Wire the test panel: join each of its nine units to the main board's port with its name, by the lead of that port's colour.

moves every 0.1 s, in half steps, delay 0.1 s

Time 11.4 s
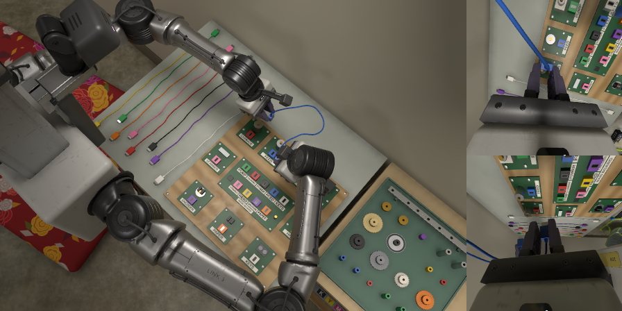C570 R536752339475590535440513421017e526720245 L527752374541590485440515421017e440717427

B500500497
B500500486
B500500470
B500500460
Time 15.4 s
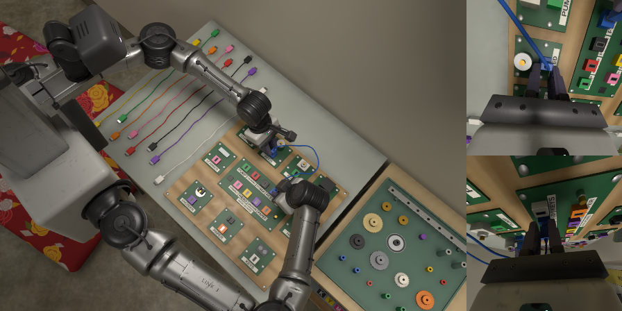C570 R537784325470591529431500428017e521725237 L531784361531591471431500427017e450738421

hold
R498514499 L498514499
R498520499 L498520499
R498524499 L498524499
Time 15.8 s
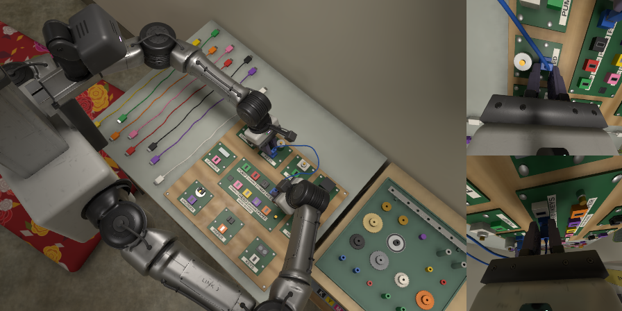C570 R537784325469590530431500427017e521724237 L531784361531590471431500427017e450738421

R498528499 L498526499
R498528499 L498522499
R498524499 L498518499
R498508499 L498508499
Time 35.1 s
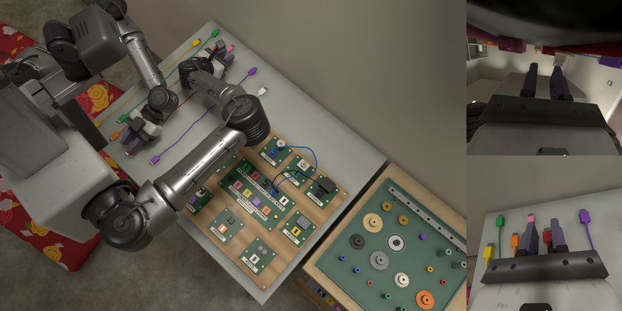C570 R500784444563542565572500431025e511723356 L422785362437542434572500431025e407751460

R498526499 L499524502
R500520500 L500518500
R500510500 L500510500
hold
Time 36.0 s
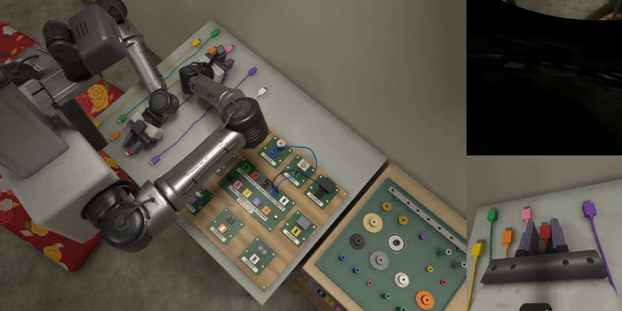C570 R500790444562542566573500431019e510727356 L422790362438543434573500432025e407753459

hold
hold
hold
hold
R500498500497502501500 L502494501501502498500
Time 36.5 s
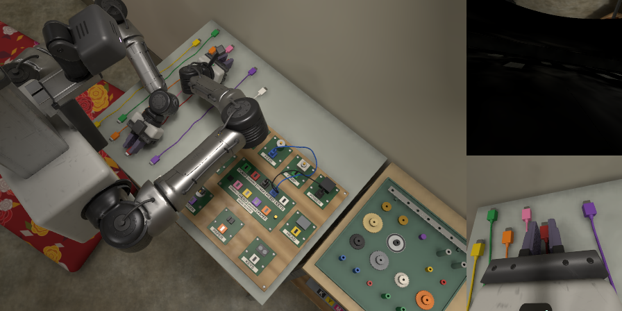C570 R500790444562542566573500431017e510727356 L422790362438543434573500432017e407753459

R500494500496506505500 L503488499503506497500
R501484498492512510500 L507476498509512493500
R505476493490518513500 L514464497513518488500
R507470488486524518500 L529452496517524483500
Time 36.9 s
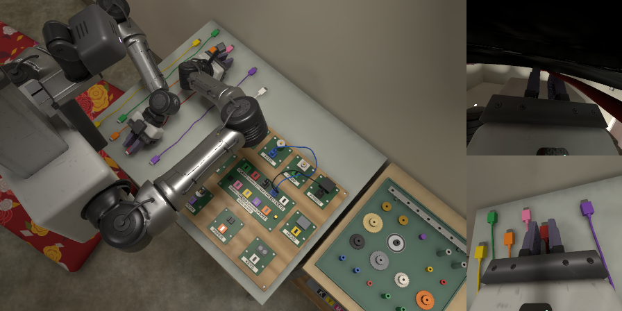C570 R500787443564549559567501426017e510725356 L424785362436550442568501426017e412748458

R509466482485526522500 L541446495518526481500
R509464476484528524500e504470495 L552442494519528479500
R513464473486528525500e508470490 L556444494517530479500
R511466472488528525500 L560448494516530476500
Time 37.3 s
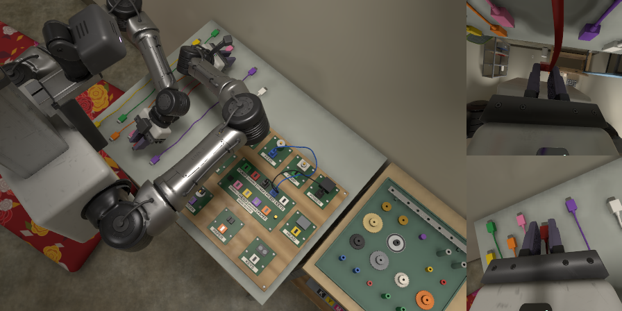C570 R502780439564565540551503414017e511719355 L434774361435565462552502415017e427734451

R514468471490526526500 L563450492516530476500
R512468470492526527500 L563452492514528475500
R514470469492526527500 L564454491512528475500
R514474469492528527500 L566458491510528474500e539436449
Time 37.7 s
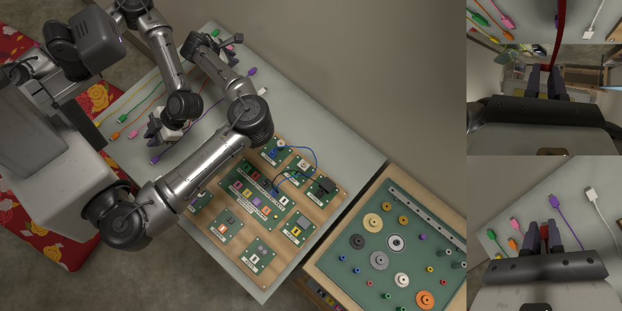C570 R504774433558577526536505407017e514717352 L445765360440578480536504407017e436723443

R515476467494526528500 L566460489511530472500e535438449
R513476466495526528500 L569460488509530471500
R513476466498526527500 L570462486508528473500
R513476466498526527500 L572466485506528472500
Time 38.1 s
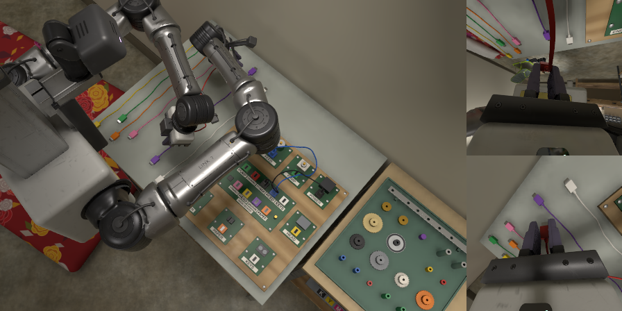C570 R507769427545588513517506402017e518715347 L459757357454589497517505402017e443711433

R514476465500526528500 L575470484505530472500
R514478465502526527500 L577472483503530471500
R515480463502526527500 L578476481503530471500
R513480462504526527500 L581480480501528470500
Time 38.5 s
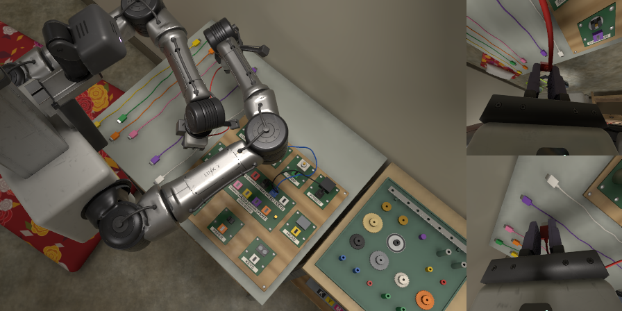C570 R510764418527596506494508400017e524716338 L477750354475597508495507400017e449704421

R513478462504524527500 L581486480498528471500
R513478462507524526500 L582494478498530471500
R515480461507524526500e525502447 L582500478496530471500
R515482461509526527500 L580508478494530472500e513504473
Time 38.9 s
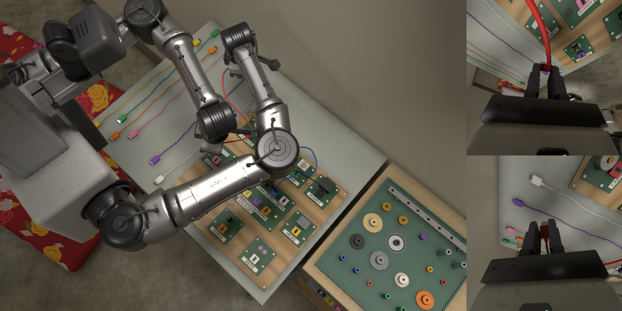C570 R513759411509599507475510404017e529717328 L493748349497599510476509403017e452702414

R515482461511526526500 L575518478494530472500e510510480
R517484462512524524500 L570530480493530474500e509520488
R517488462512524524500 L563540482491530473500
R516488463512524524500 L558550484489530474500
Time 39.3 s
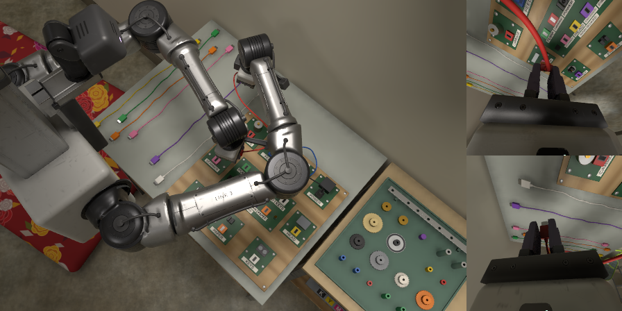C570 R516756404496599514459511409017e533718319 L506752346514599505460511409017e453704411

R516490463515524523500 L550562487489532474500
R519492462517524522500 L540574490486532475500
R519494462518524520500 L529580492485530477500
R518496466516520519500 L517580494486528480500
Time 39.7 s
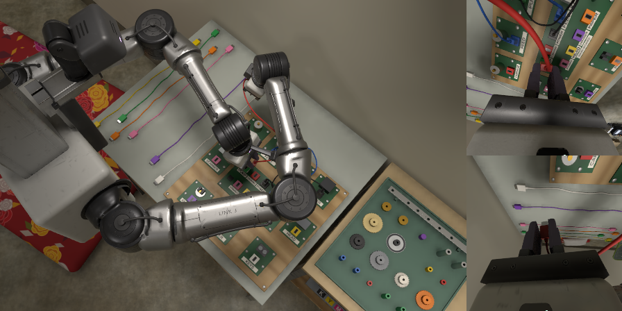C570 R520754395483594529440513421017e537723301 L517767343533594490441512420017e454718414

R516496470513518516500 L510570497489524483500e492550525
R513498477509512510500 L504550500492516488500
R508496486507508505500 L502530501494510493500
L500514500
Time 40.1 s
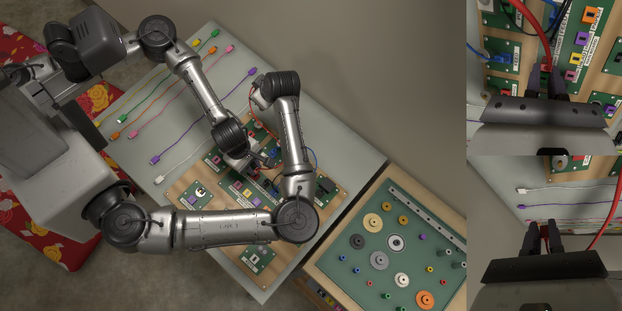C570 R523754390478590537432514428017e537726292 L518778342540590480432514428017e453726418

hold
hold
hold
hold
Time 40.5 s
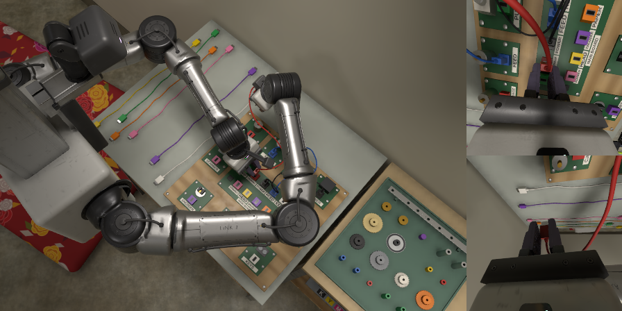C570 R523753390478590538432514428017e537726292 L518779343540589479432513428017e453727418

hold
hold
hold
hold
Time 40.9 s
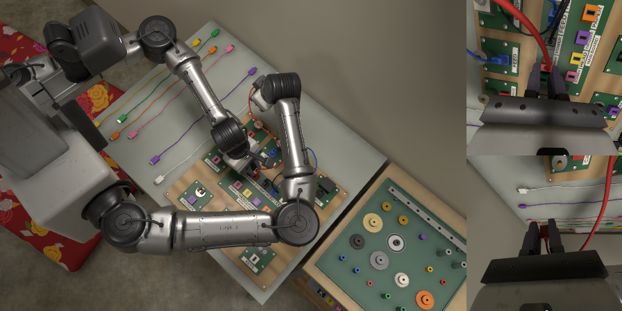C570 R523754390478590538432514428017e537726292 L518779343540589479432513428017e453727418

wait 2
L500512500
L500522500
L498524499
L498516499
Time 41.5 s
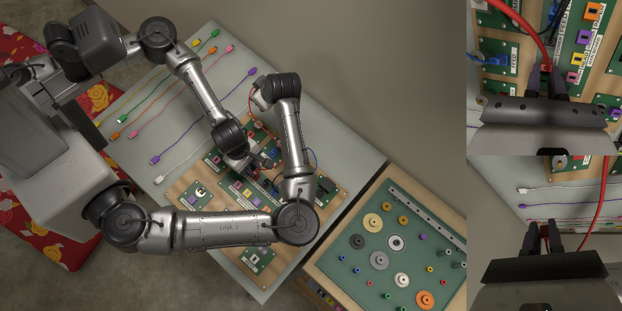C570 R523753390478590538432514428017e537726292 L518781343540589479432513428017e453728418

L498510499
L499504497
L497502497497500501500
L497504497494500504500
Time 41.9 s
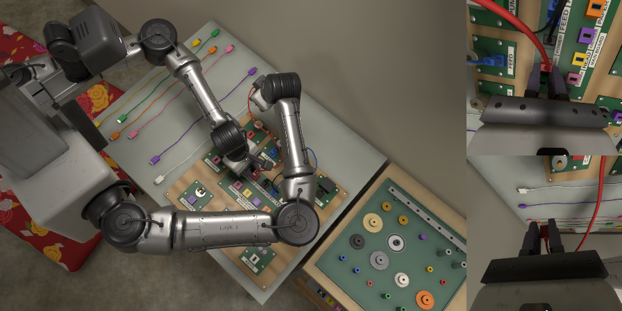C570 R523753390478590538432514428017e537726292 L518783342540589479432514428017e453730418

L498506499490500509500
L500506500489502513500
L501508503489502511500
L503510503492500510500
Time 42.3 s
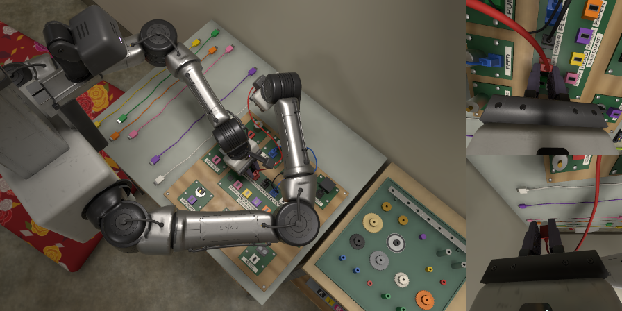C570 R523753390478590538432514428017e537726292 L518783342534590473431504428017e452733419

hold
hold
hold
hold
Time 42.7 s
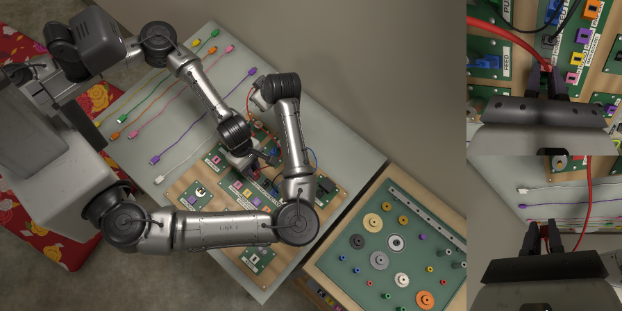C570 R523754390478590538432514428017e537726292 L518784342532590470431500428017e452734419

L499514502
L499520502
L499524502
L499522502
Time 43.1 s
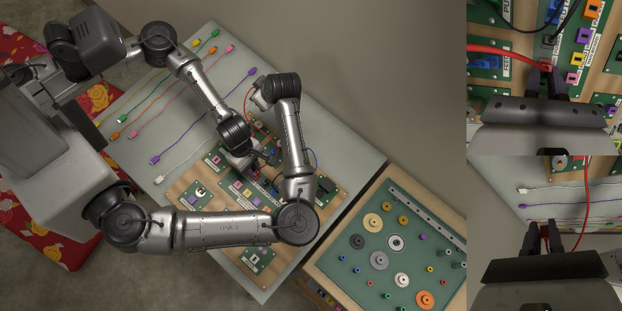C570 R523753390478590538432514428017e537726292 L518785342532590470431500428017e451735419

L499518502
hold
L499508502
L499498502
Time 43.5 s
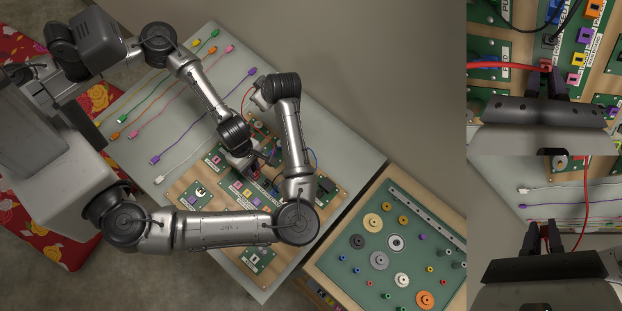C570 R523753390478590538432514428017e537726292 L518785343532590469431500428017e451735419

L500496500
hold
L499496502500500500500
hold
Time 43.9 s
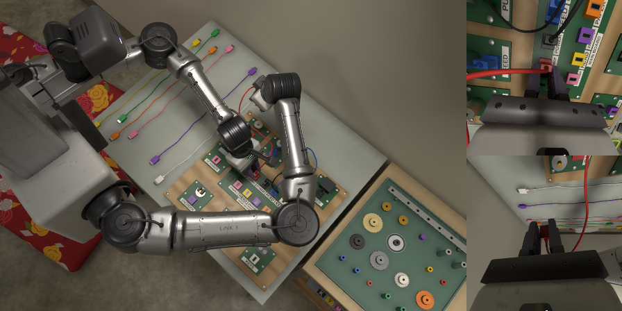C570 R523753390478590538432514428017e537726292 L518785342531590471431500428017e452734419

hold
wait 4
L499496502500500500510
L499496502500500500508
hold
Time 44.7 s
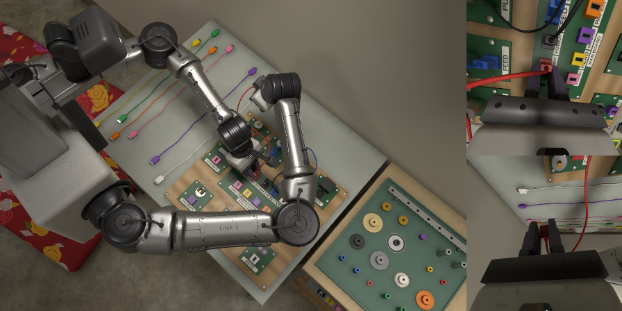C570 R523753390478590538432514428017e537726292 L518785342531590470431500428017e452734419

hold
hold
L500500500
L498496499
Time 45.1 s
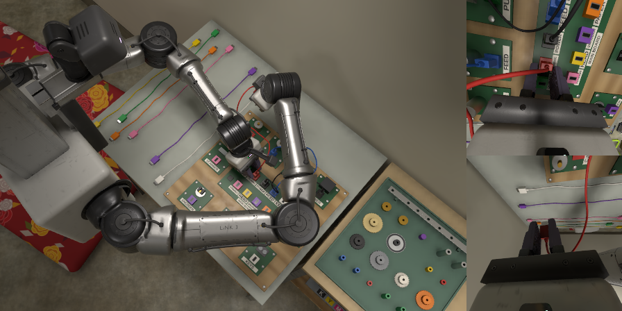C570 R523753390478590538432514428017e537726292 L518784343531590470431500428025e452734419

L495486502
R500502500 L490468509e494476515
R499502497502500501500 L485448518501496503500e495460517
R498500493e500504496 L480426518504492506500e495444517
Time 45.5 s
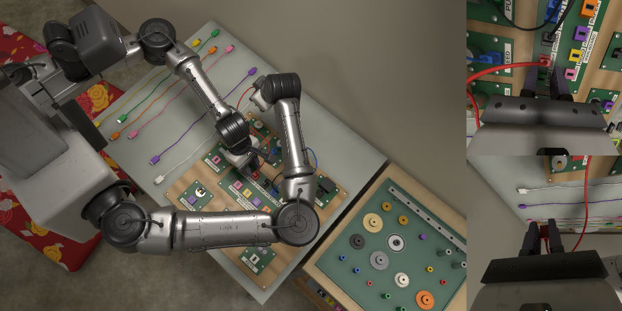C570 R523754390478590538432514428017e537726292 L516780344531590470431500427025e451732420

R499496487e501494487 L478408513507486509500e496430509
R497488480 L471392508510482513500
R498486473 L466394510512478518500
R495490470499500502500 L456406513515476521500
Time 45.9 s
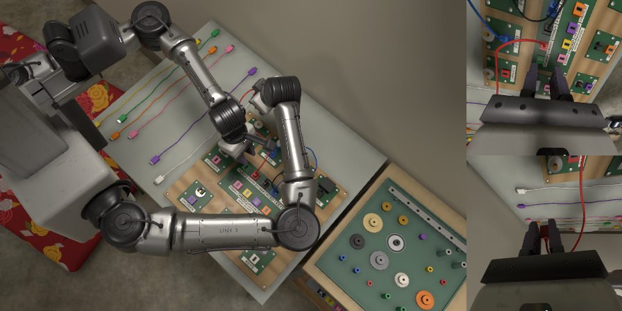C570 R522752386478590539432514428017e537725288 L510758347526594480441500419025e450714422

R492502467 L448424516515474523500
R489524461 L443448519514472525500
R490546460 L440472522513472527500
R492566460 L439496523513472527500e491476507
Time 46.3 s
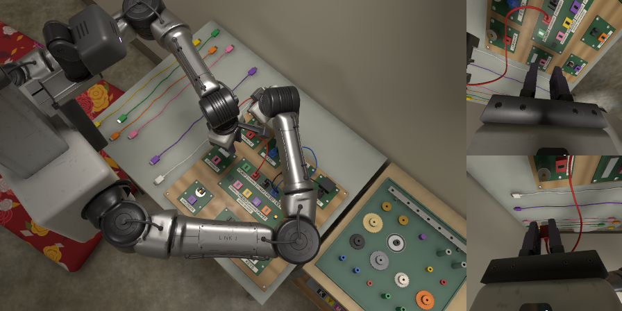C570 R521754380478590539432514428017e537726283 L501747350515599492455500411025e449705421

R494582466 L439514525511472528500e491488512
R496586473 L442522522509474527500e493498512
R497582480 L448520518508478524500e493500512
R499562487 L458510514506484517500
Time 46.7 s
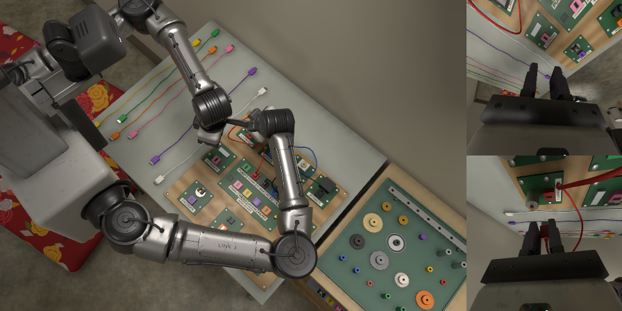C570 R520771373477590538432513428017e535732274 L489749355497600501473500404025e447702423

R500542494 L472502511502488511500
R501522498 L485498505
R502510501 L493498502501498503500
hold
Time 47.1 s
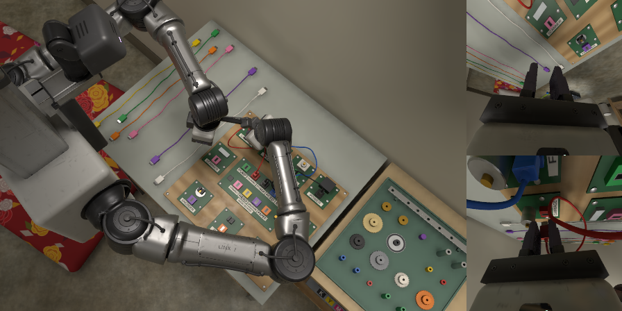C570 R519779372477590538432513428017e535736272 L483749356490599502480500402025e446702426

R500500500
hold
hold
R500510500501500498500
R500518500
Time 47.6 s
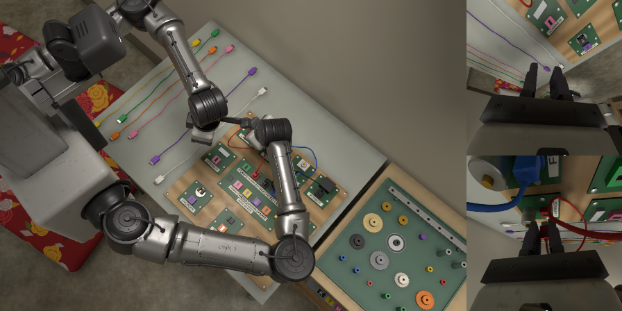C570 R520779372478590538432514428017e535737273 L483749356490599502480500402025e446701425

R500522500
R502516501
R500510500
R499504497
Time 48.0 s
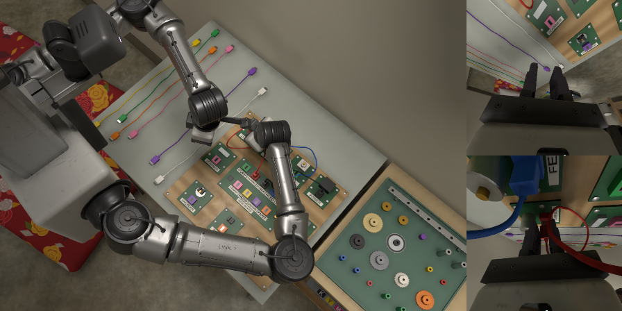C570 R520782372478590539432514428017e534738272 L483749356490599502480500402025e446701425

R498504495497500501500
R496504494494500504500
R499506497488500508500
R502506501487500512500
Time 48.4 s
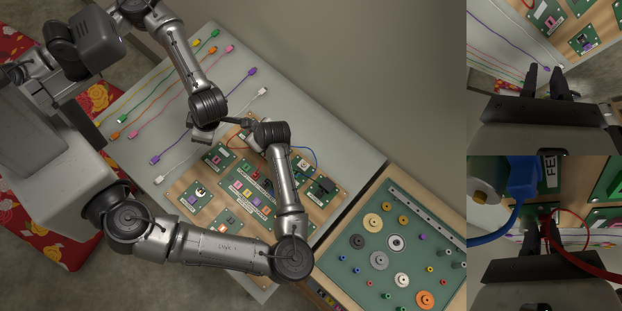C570 R519783372477590537431512428017e535738273 L483749356490599502480500402025e446701425

R502508501487498510500
R504508501491500507500
R502508501494500504500
hold
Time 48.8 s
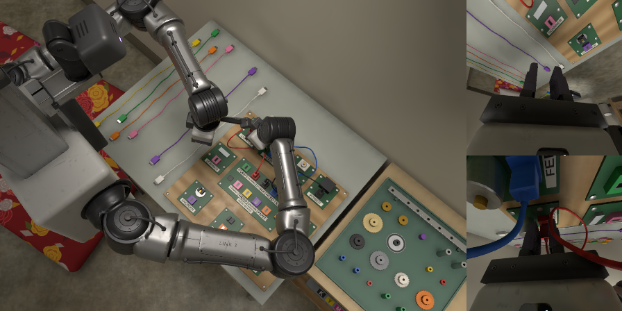C570 R520784372470590530431501427017e535739276 L483749356490599502480500402025e446701425

R502506501
hold
R502508501
R502512501
R500518500
R500522500
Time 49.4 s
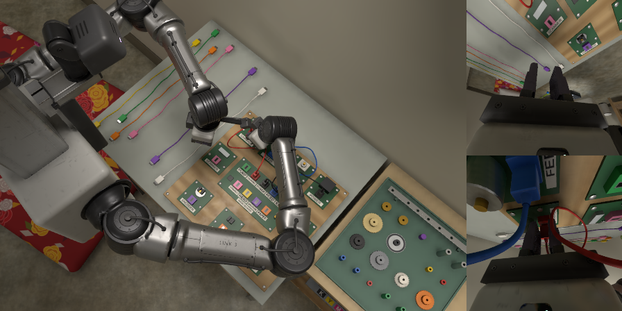C570 R520784372469590530432501427017e535739276 L483749356490599502480500402025e446701425

R502524501
hold
R500516500
R500508500
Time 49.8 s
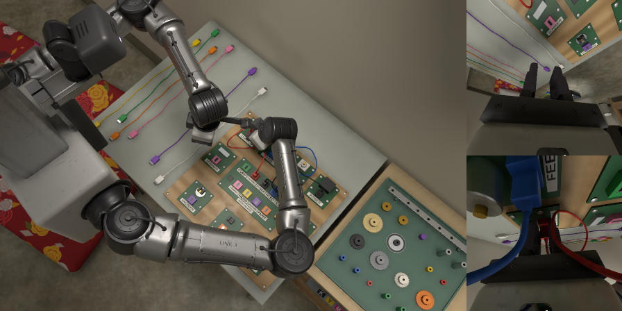C570 R520785372468590531432501427017e535740276 L483749356490599502480500402025e446701425

R500498500
R500496500
hold
hold
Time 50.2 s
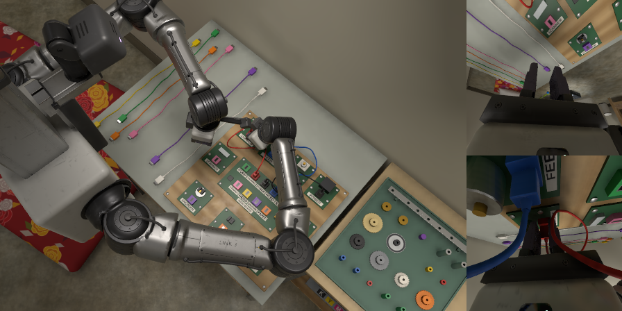C570 R520785372470591530431501427017e535739277 L483749356490599502480500402025e446701425

R500496500500500500500
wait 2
R500496500500500500510
R500496500500500500504
hold
